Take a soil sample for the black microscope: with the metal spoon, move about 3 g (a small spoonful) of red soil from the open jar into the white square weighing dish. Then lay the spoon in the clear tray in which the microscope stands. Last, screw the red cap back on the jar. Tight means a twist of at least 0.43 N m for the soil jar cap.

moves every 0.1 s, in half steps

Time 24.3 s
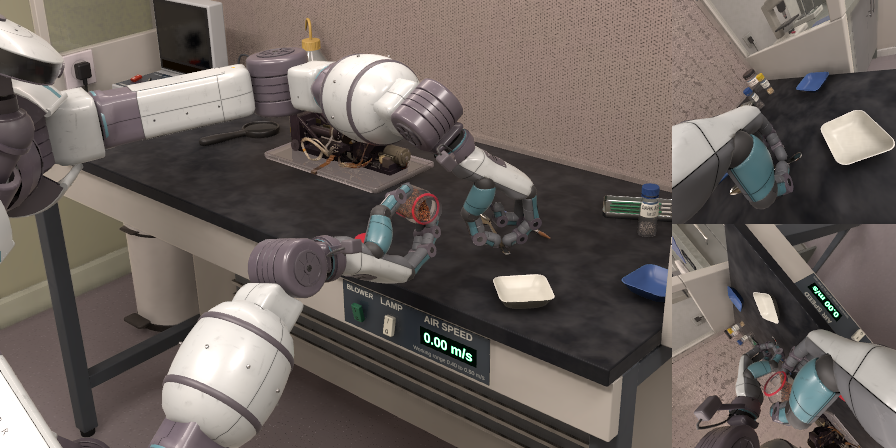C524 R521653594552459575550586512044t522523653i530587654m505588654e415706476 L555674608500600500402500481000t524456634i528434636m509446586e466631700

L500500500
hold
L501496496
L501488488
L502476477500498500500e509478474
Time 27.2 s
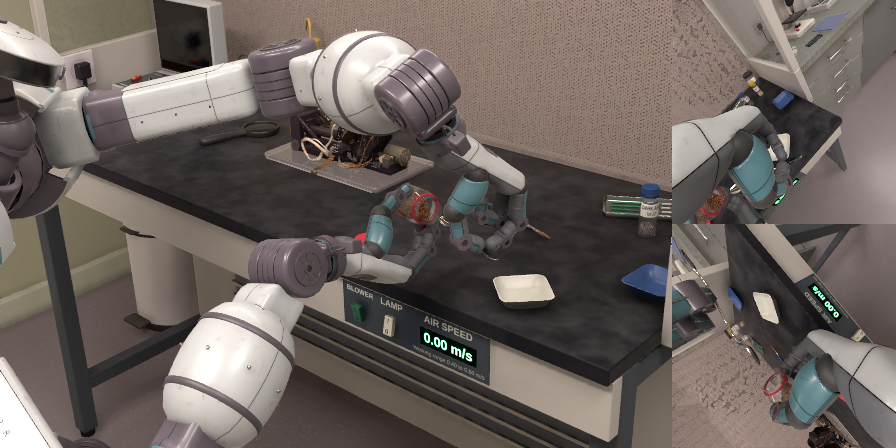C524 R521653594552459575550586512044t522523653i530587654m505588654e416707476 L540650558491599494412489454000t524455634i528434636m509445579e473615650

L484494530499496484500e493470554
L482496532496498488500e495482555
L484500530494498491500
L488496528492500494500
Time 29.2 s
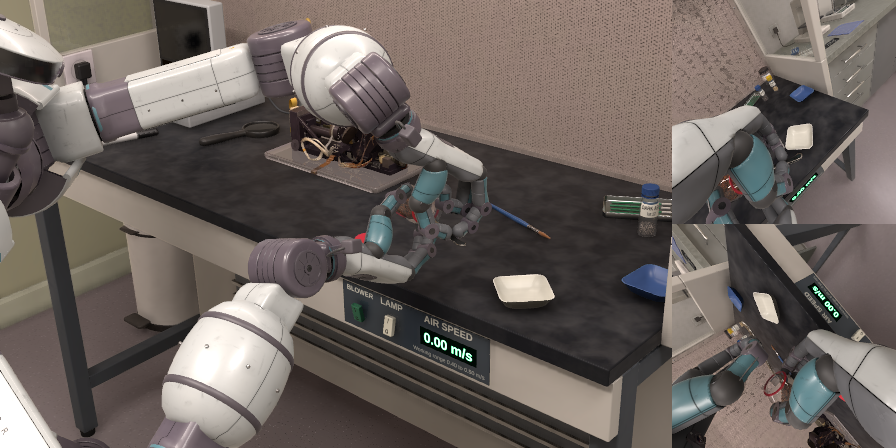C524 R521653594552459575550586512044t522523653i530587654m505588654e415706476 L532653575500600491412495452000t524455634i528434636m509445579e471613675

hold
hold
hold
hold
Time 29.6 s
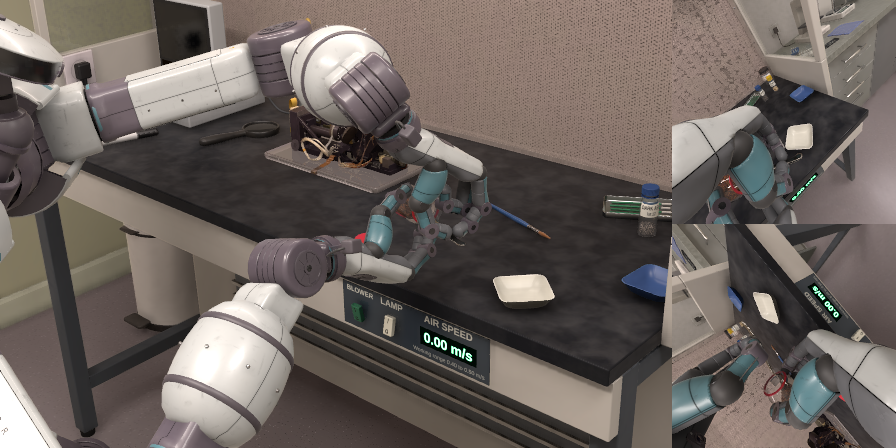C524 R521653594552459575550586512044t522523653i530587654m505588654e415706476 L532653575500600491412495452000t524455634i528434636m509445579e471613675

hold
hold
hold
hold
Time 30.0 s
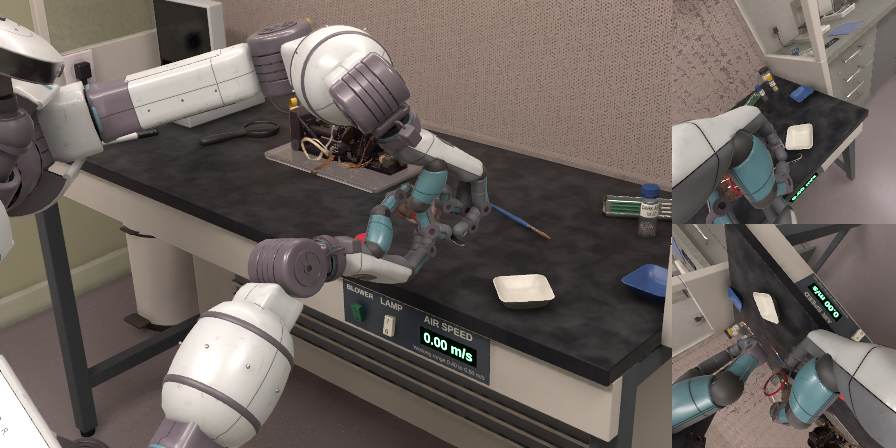C524 R521653594552459575550586512044t522523653i530587654m505588654e415706476 L532653575500600491412495452000t524455634i528434636m509445579e471613675

hold
hold
hold
hold
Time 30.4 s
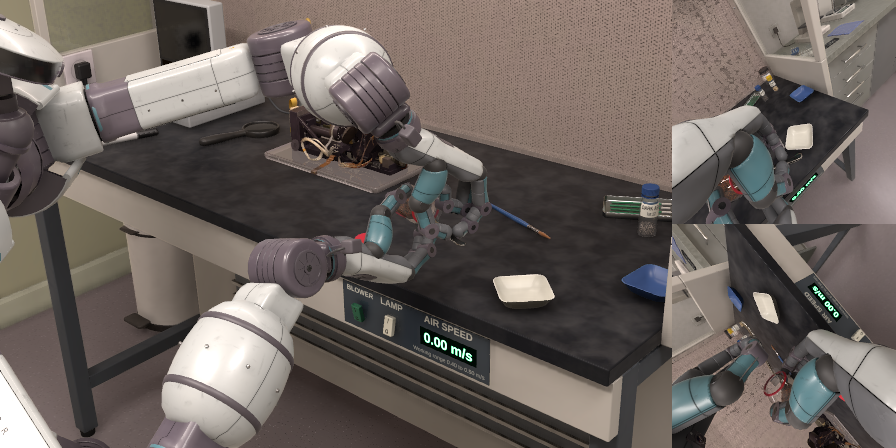C524 R521653594552459575550586512044t522523653i530587654m505588654e415706476 L532653575500600491412495452000t524455634i528434636m509445579e471613675

hold
hold
hold
hold
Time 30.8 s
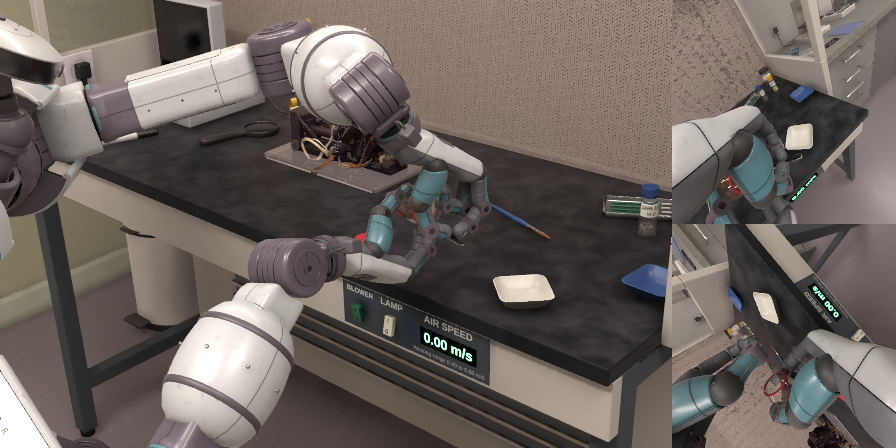C524 R521653594552459575550586512044t522523653i530587654m505588654e415706476 L532653575500600491412495452000t524455634i528434636m509445579e471613675

hold
hold
hold
hold
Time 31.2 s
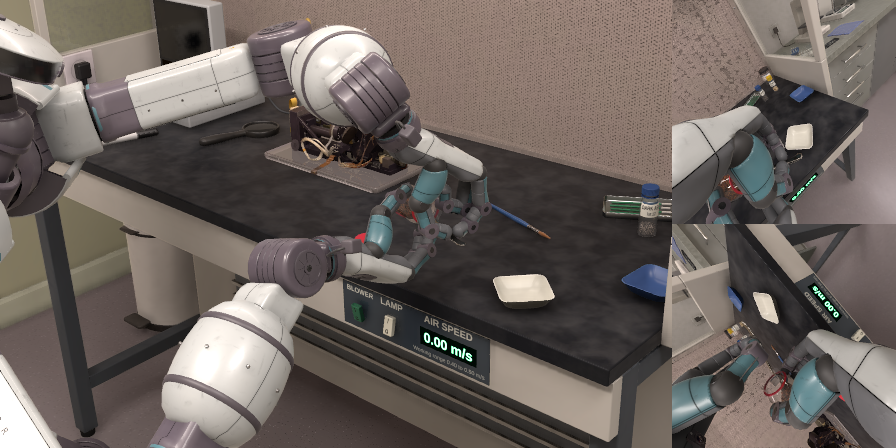C524 R521653594552459575550586512044t522523653i530587654m505588654e415706476 L532653575500600491412495452000t524455634i528434636m509445579e471613675

hold
hold
hold
hold
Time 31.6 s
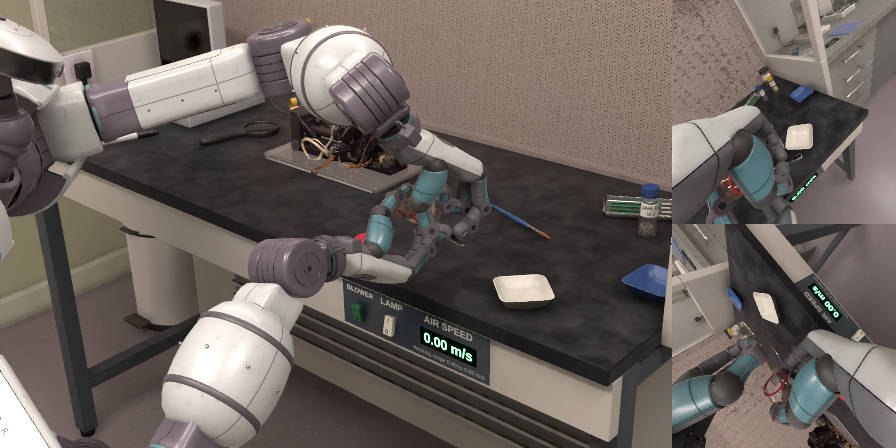C524 R521653594552459575550586512044t522523653i530587654m505588654e415706476 L532653575500600491412495452000t524455634i528434636m509445579e471613675

hold
hold
hold
hold
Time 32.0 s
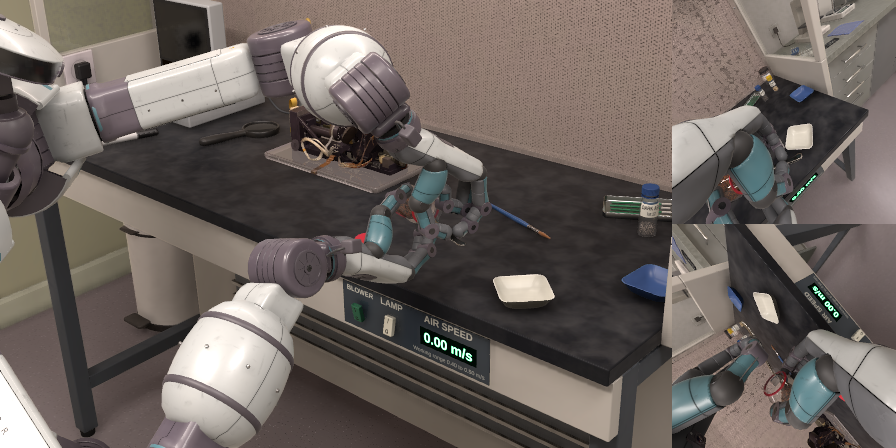C524 R521653594552459575550586512044t522523653i530587654m505588654e415706476 L532653575500600491412495452000t524455634i528434636m509445579e471613675

hold
hold
Lt502491495
hold
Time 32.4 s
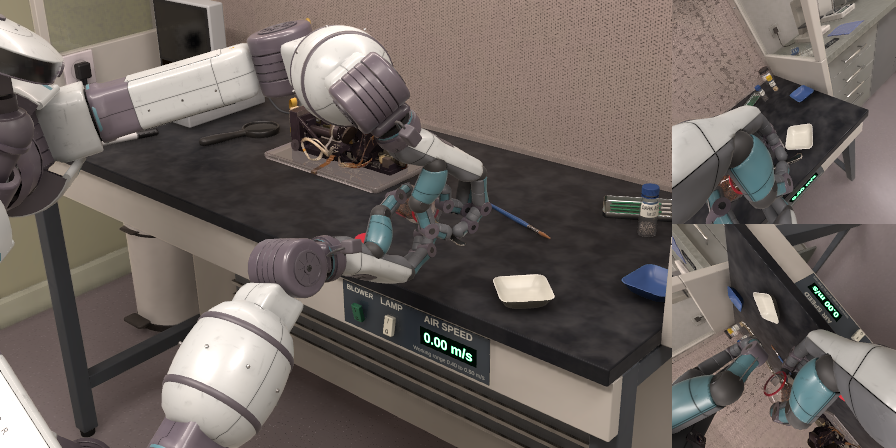C524 R521653594552459575550586512044t522523653i530587654m505588654e415706476 L532653575500600491412495452000t524455634i528434636m509445579e471613675

hold
hold
hold
hold
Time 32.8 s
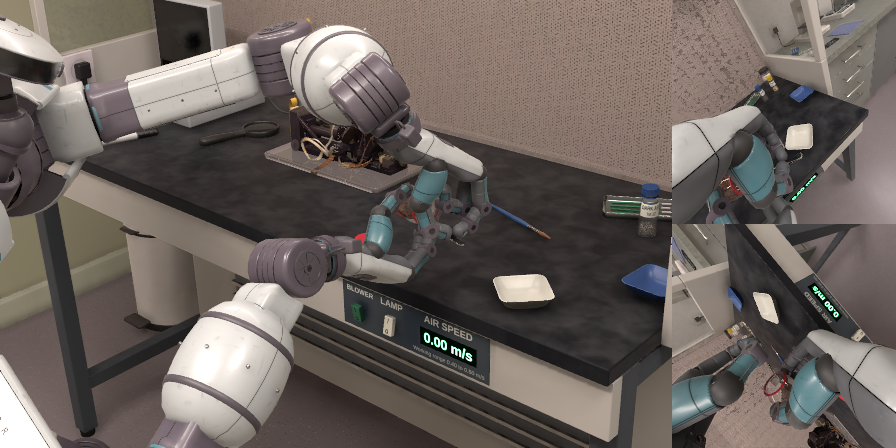C524 R521653594552459575550586512044t522523653i530587654m505588654e415706476 L532653575500600491412495453000t524455634i528434636m509445579e471613675

hold
hold
hold
hold
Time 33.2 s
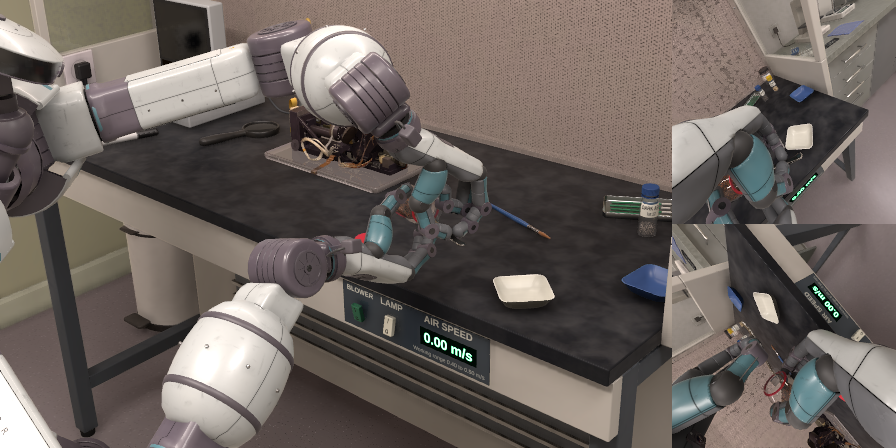C524 R521653594552459575550586512044t522523653i530587654m505588654e415706476 L532653575500600491412495453000t524455634i528434636m509445579e471613675

hold
hold
hold
hold
hold
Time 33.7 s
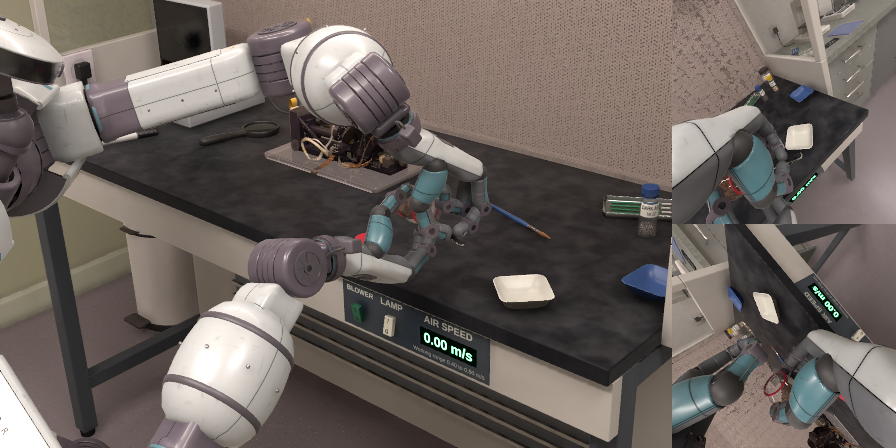C524 R521653594552459575550586512044t522523653i530587654m505588654e415706476 L532653575500600491412495453000t524455634i528434636m509445579e471613675

hold
hold
hold
hold
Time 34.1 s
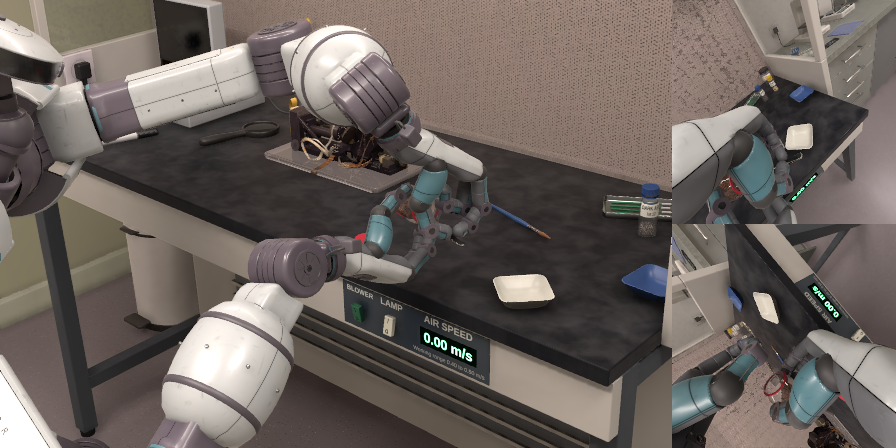C524 R521653594552459575550586512044t522523653i530587654m505588654e415706476 L532653575500600491412495453000t524455634i528434636m509445579e471613675

hold
hold
hold
hold
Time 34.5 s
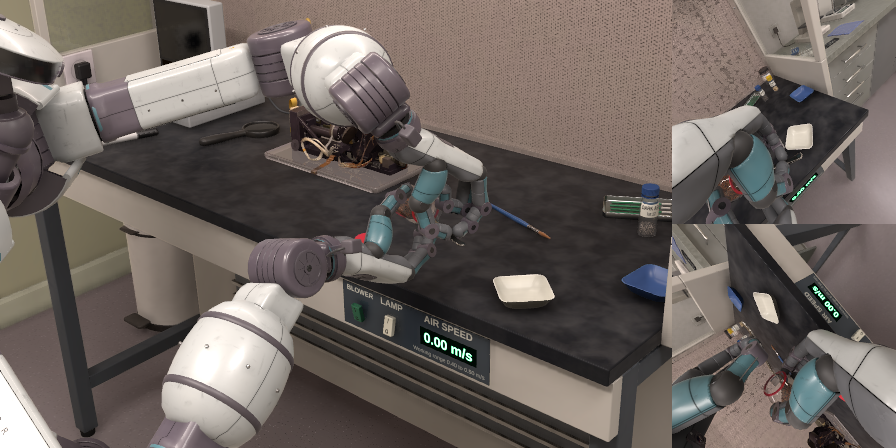C524 R521653594552459575550586512044t522523653i530587654m505588654e415706476 L532653575500600491412495453000t524455634i528434636m509445579e471613675

hold
hold
hold
hold
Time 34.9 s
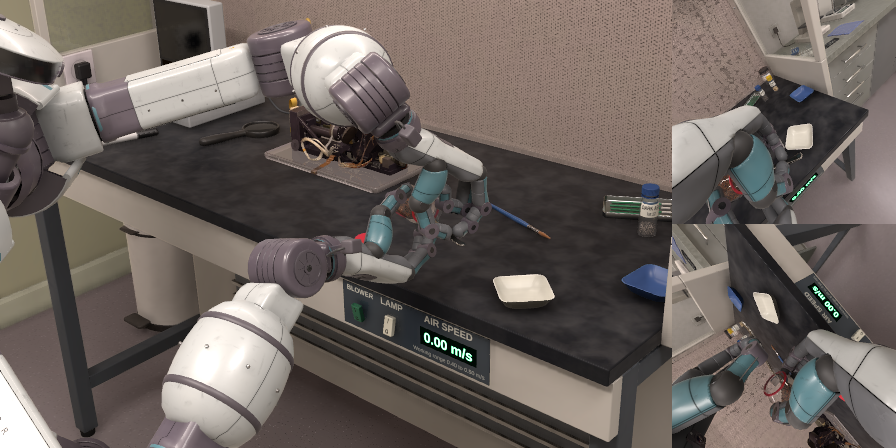C524 R521653594552459575550586512044t522523653i530587654m505588654e415706476 L532653575500600491412495453000t524455634i528434636m509445579e471613675

hold
hold
hold
hold
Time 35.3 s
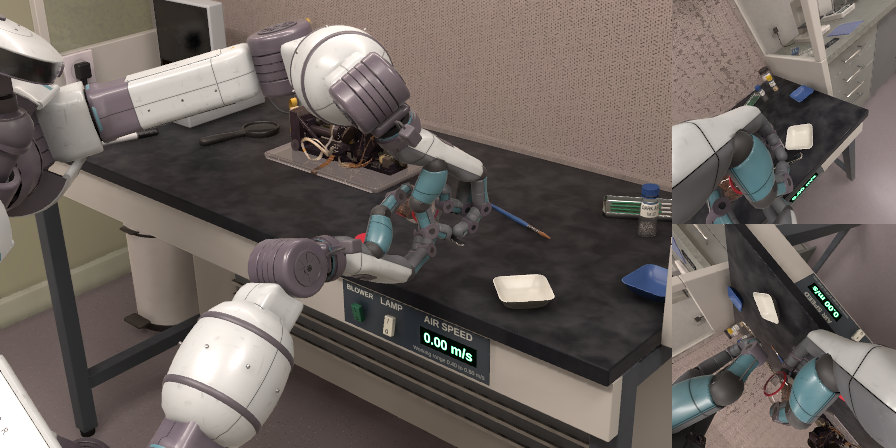C524 R521653594552459575550586512044t522523653i530587654m505588654e415706476 L532653575500600491412495453000t524455634i528434636m509445579e471613675

hold
hold
hold
hold
hold
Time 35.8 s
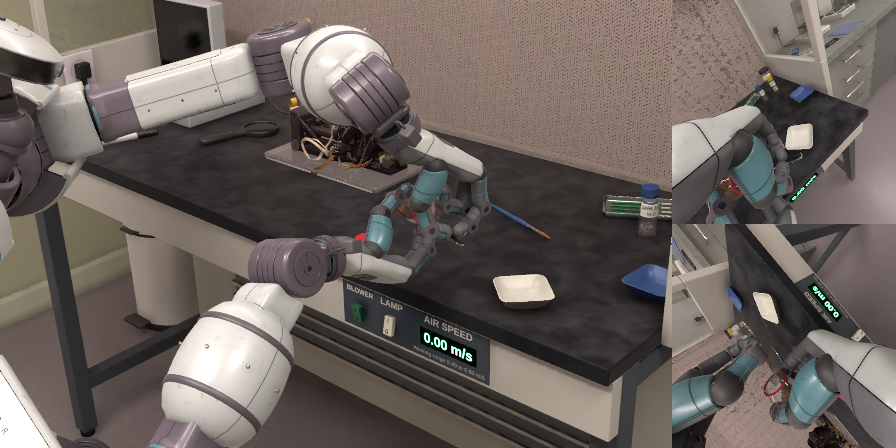C524 R521653594552459575550586512044t522523653i530587654m505588654e415706476 L532653575500600491412495453000t524455634i528434636m509445579e471613675

hold
hold
hold
hold
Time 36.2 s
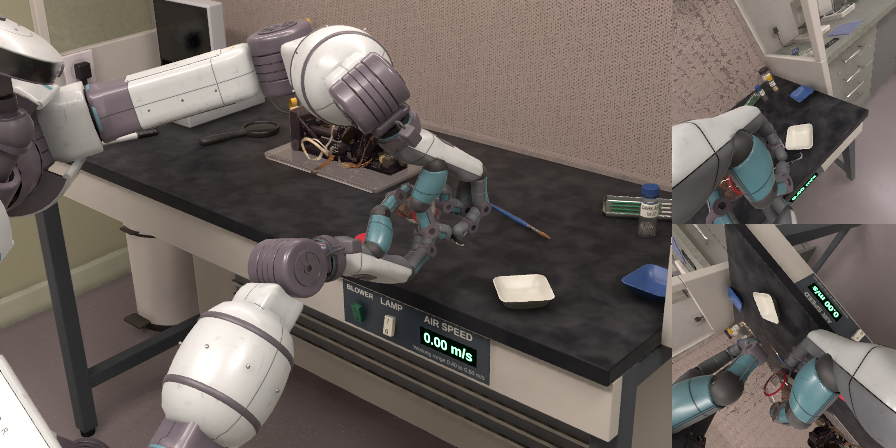C524 R521653594552459575550586512044t522523653i530587654m505588654e415706476 L532653575500600491412495453000t524455634i528434636m509445579e471613675

hold
hold
hold
hold
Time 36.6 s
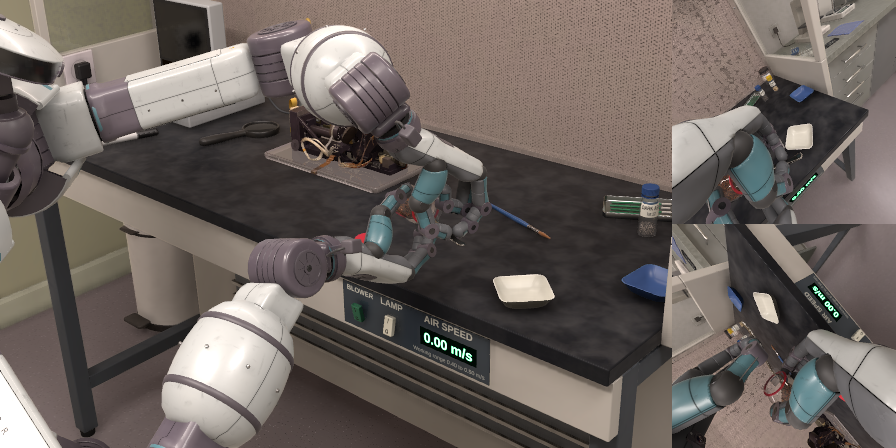C524 R521653594552459575550586512044t522523653i530587654m505588654e415706476 L532653575500600491412495453000t524455634i528434636m509445579e471613675

hold
hold
hold
hold
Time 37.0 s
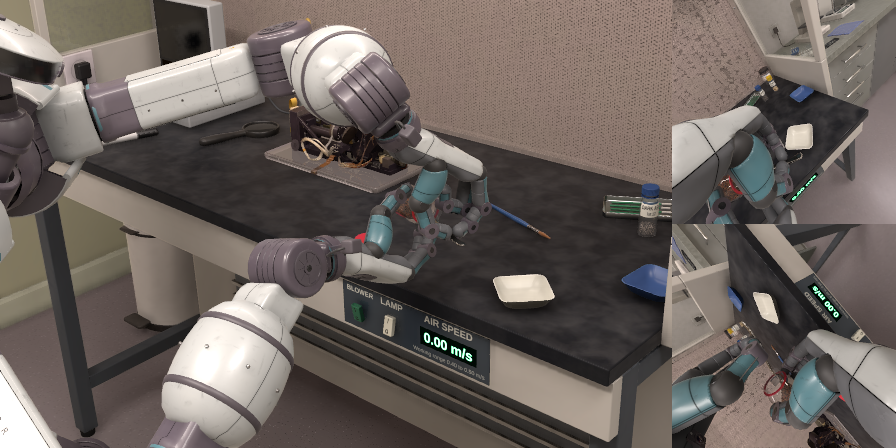C524 R521653594552459575550586512044t522523653i530587654m505588654e415706476 L532653575500600491412495453000t524455634i528434636m509445579e471613675

hold
hold
hold
hold
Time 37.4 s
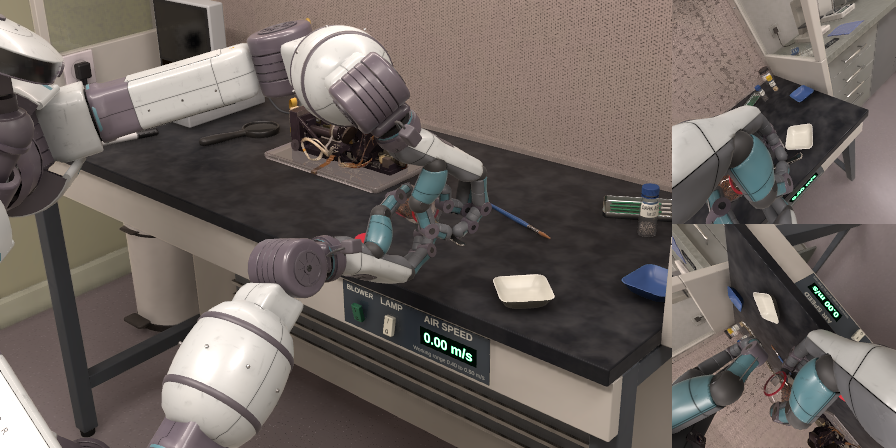C524 R521653594552459575550586512044t522523653i530587654m505588654e415706476 L532653575500600491412495453000t524455634i528434636m509445579e471613675

hold
hold
hold
hold
